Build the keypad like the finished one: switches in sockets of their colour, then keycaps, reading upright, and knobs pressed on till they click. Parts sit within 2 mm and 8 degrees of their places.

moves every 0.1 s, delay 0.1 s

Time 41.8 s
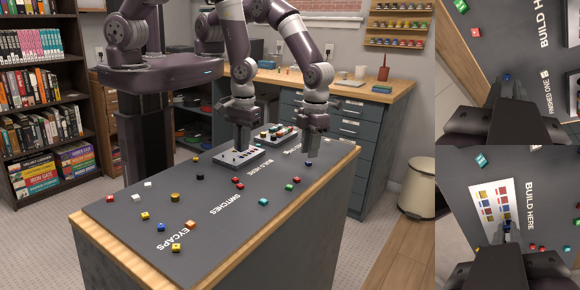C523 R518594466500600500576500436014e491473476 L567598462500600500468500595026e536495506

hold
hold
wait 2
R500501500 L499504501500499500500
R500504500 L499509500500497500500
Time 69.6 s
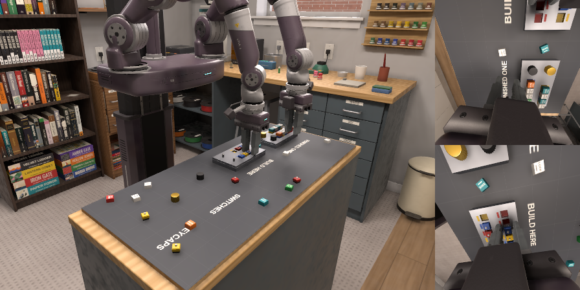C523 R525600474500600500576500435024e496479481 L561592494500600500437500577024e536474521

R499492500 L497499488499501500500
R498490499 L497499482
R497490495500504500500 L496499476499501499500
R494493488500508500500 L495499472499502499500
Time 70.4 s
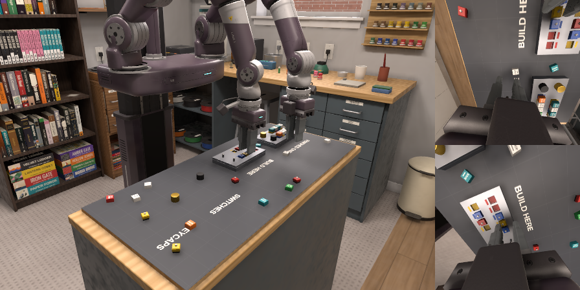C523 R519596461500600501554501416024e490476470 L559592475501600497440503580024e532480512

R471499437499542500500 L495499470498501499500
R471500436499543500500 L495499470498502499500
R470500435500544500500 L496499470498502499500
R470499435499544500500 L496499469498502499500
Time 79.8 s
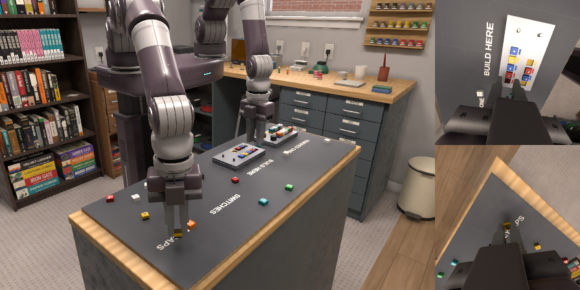C523 R483596377500600499403500477014e461493429 L530593478499600499424500565024e518473510

R518496560501462501500 L522496506500505499500
R520498565501458501500 L524499505501506499500
R521499568501457501500 L524499506501506499500
R521499568501457500500 L524499506500505499500
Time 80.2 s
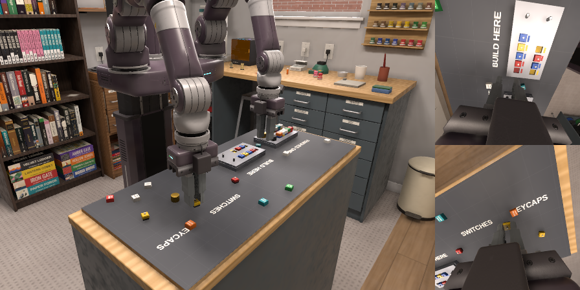C523 R490594401500600499428499430014e468480440 L539592480499600500429500571024e523474512

R520499568501457500500 L523499506500505499500
R520499568501457500500 L521500505500505500500
R521500568501456500500 L517499505500504500500
R521500568501457500500 L512499504500503499500
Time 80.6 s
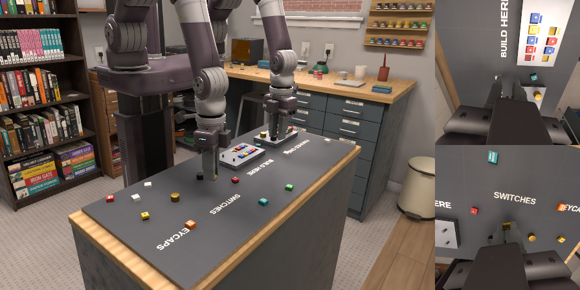C523 R498594429500600499482499402014e477474454 L548592482499600500435500576024e528475514

R521499567500457500500 L507499503
R520499566500458500500 L504499501
R519500564501459500500
R517501558501463500500
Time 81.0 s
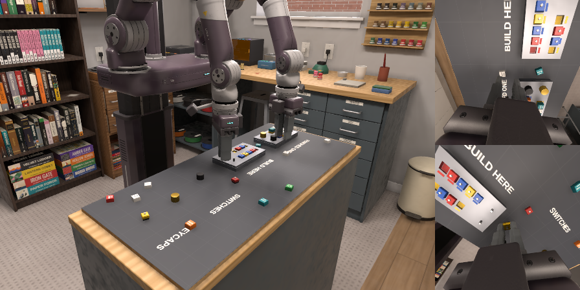C523 R506594456500600499541499409014e485471470 L551592482500600500436500577024e529476515

R515501548501469500500 L499499501500501500500
R511500536501477500500
R507500524501485500500 L499499500500500500500
R503500513501492500500
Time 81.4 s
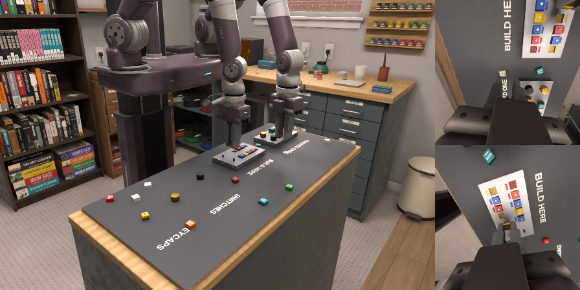C523 R511594473500600499573500432014e489471481 L551592483500600500437500578024e529476515

R501500505
hold
hold
hold
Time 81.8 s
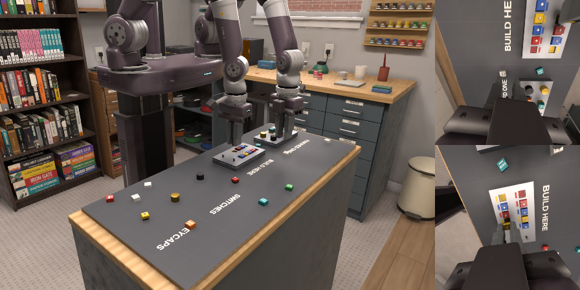C523 R512594475500600500576500435014e489471482 L551592482500600500437500577024e529476515

hold
hold
R499500500 L499500500
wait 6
R499501500
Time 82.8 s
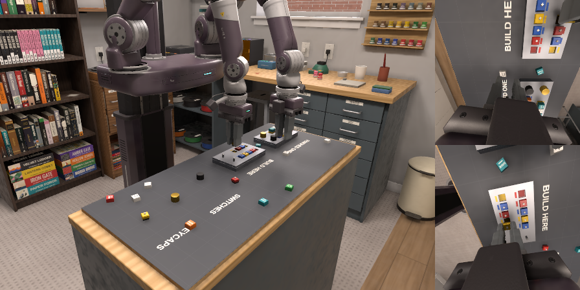C523 R512595475500600500576500435014e489471482 L551592482500600500437500577024e529476515

R499504500
R499508500
R499510500
R499510501
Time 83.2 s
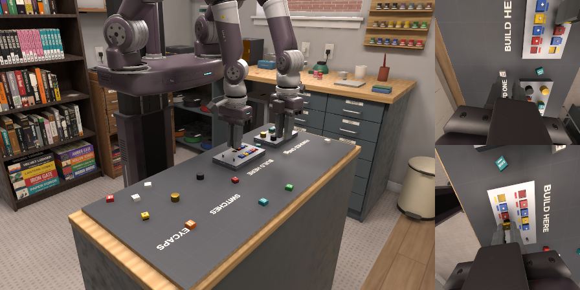C523 R512598475499600500576501435014e490474481 L551592482500600500437500577024e529476515

R499507501
R499505501
R499505501
hold
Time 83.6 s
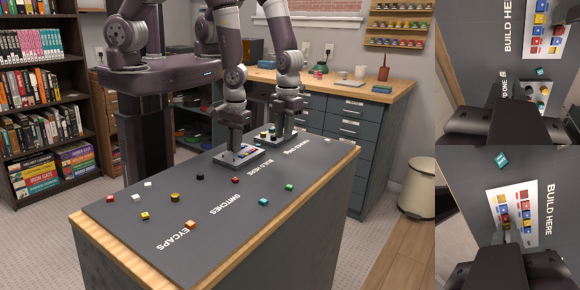C523 R512601475500600500576500435014e492476481 L551592482500600500437500577024e529476514

hold
hold
R499499501
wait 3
R500499501500500500510
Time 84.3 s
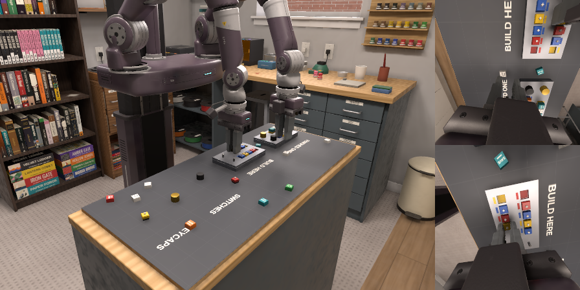C523 R512601475500600500576500435014e492476481 L551592482500600500437500577024e529476515

hold
hold
hold
R499499500
R499496500
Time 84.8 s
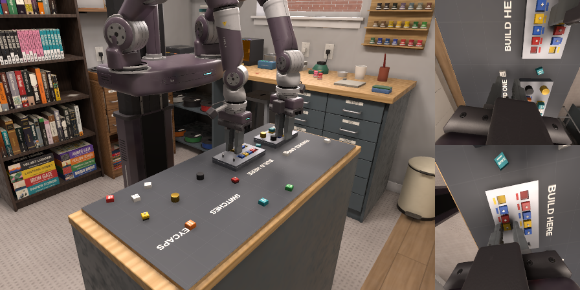C523 R512601475500600500576500435024e492476481 L551592482500600500437500577024e529476515

R499493500
R498490499
R495490494500501500500 L497499499
R490492485500502499500 L494499495
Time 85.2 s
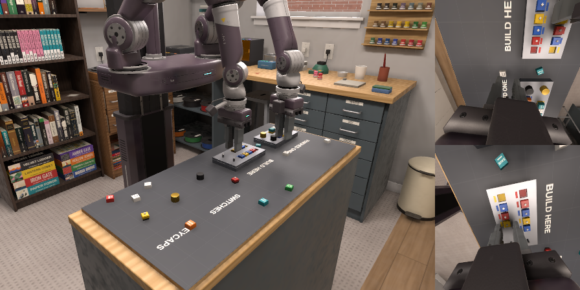C523 R511597474500600500576500435024e490474480 L551592482500600500437500577024e529476514

R482494474500504500500 L488499487
R474497462500506500500 L479499476
R469499453499507500500 L470499468
R465500448499508500500 L463499460
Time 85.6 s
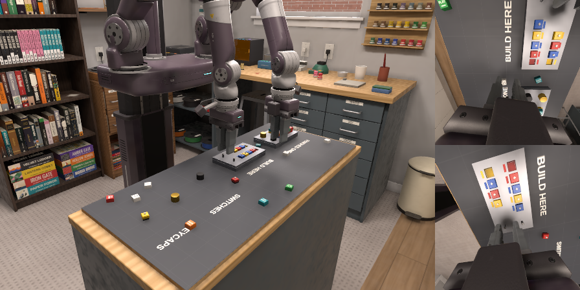C523 R502596460500600500571500430024e483472469 L544592473500600500437500577024e523478510

R464500447499508500500 L460499455
R463500446499508501500 L459499453
R464499447499508501500 L460500455
R464499447499508501500 L461502456
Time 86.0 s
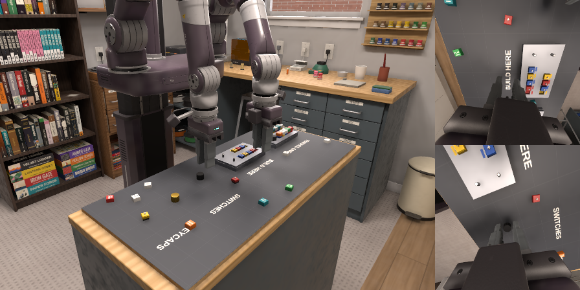C523 R488596437500600501562500422024e472472453 L527592454500600501437500577024e513484501

R464499446499508501500 L463505460
R464499446499509501500 L469509466
R464499447499508501500 L477512475
R465500450499508501500 L485511484
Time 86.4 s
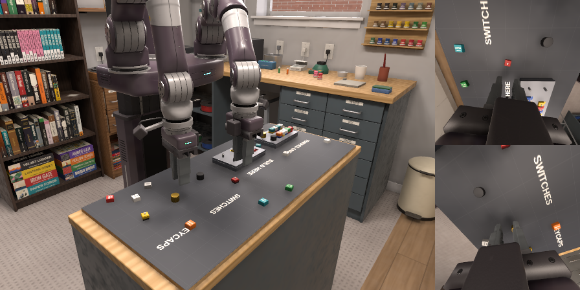C523 R474596415500600501553500415024e460475441 L515596439500600501437499577024e505496494

R469500454499507501500 L492508491
R474500462499506500500 L497503497
R480500470499505500500
R486501481499503501500 L500499502
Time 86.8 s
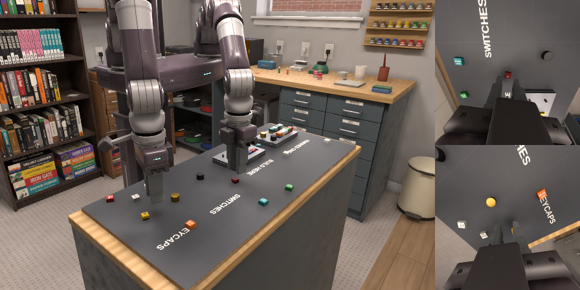C523 R463597398501600501545500411024e451479433 L512598436500600501437500578024e504499493

R492500489499502501500
hold
hold
hold
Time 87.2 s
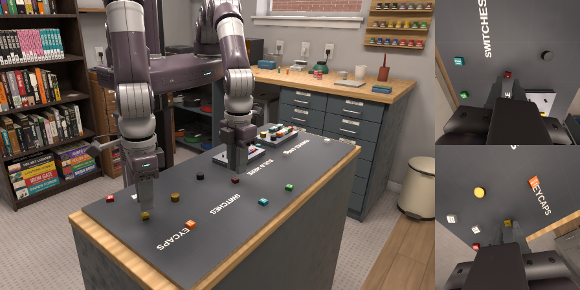C523 R461597395500600500544500410024e450481432 L513598437500600500437500578024e504499493

R500499501
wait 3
L501499502
hold
hold
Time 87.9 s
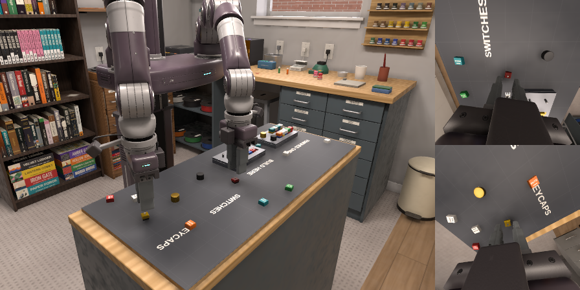C523 R461597395500600500544500410024e450481432 L513598437500600500437500578024e504499493

hold
hold
hold
R500499502
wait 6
L499504501500501500500
L499510501499502500500
L500513501
L500513501
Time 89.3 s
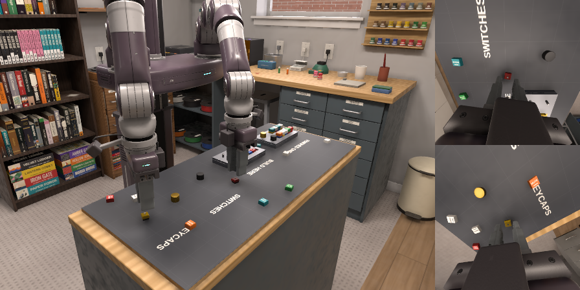C523 R461597395500600500544500410024e450481432 L513601437500600500438500579024e504502492

L500511501500500500500
L500507502
hold
L500500502
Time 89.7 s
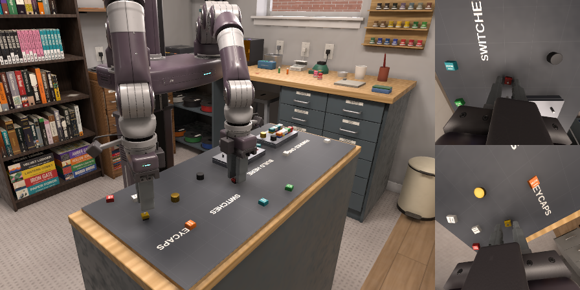C523 R461597395500600500544500410024e450481432 L513605437500600500438500579024e504505492

L500499501
hold
hold
hold
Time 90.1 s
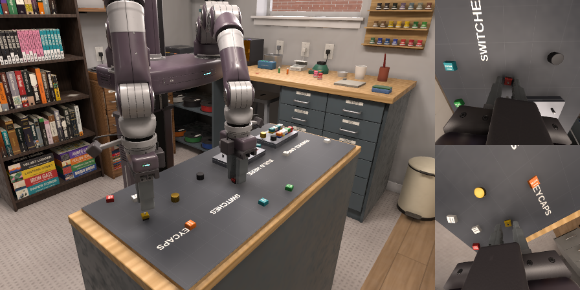C523 R461597395500600500544500410024e450481432 L513605437500600500438500579024e504505492

L500499502500500500476
hold
hold
hold
R500498501500502500500 L499496501
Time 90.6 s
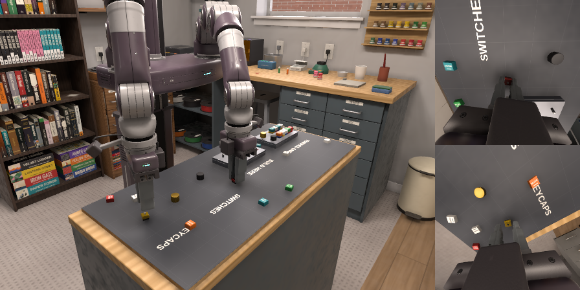C523 R461597395500600500544500410024e450481432 L513606437500600500438500579014e504505492

R500498501500507500500 L499490501
R500498501500515500500 L501483505
R500498501500524500500 L504478511500499500500
R500498501500533500500 L508479521500497500500
